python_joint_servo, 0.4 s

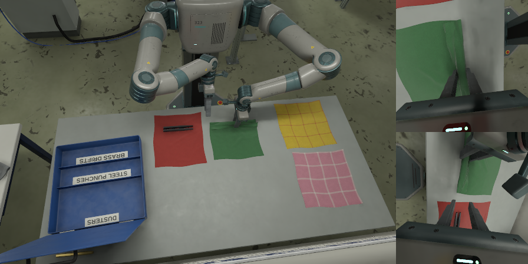R joints 96 13 -109 142 61 -91 42, 428 -34 981, 42 0 -91, 91 -1 42, 41. L joints 99 28 -123 124 80 -62 5, 465 124 896, 0 0 -100, -100 2 0, 27. Torso joints 760. Base. Camera 1074 -201 2045, -45 9 -89, 12 99 4
right.servo_j([1.681, 0.228, -1.894, 2.471, 1.065, -1.585, 0.734])
right.gripper.move(0.041)
left.servo_j([1.732, 0.495, -2.147, 2.165, 1.399, -1.083, 0.082])
left.gripper.move(0.027)
torso.move(0.760)
base.move(0.000, 0.000, 0.000)

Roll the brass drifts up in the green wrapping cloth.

right.servo_j([1.681, 0.229, -1.895, 2.471, 1.064, -1.584, 0.733])
left.servo_j([1.723, 0.487, -2.112, 1.992, 1.732, -1.125, -0.204])
left.gripper.move(0.022)
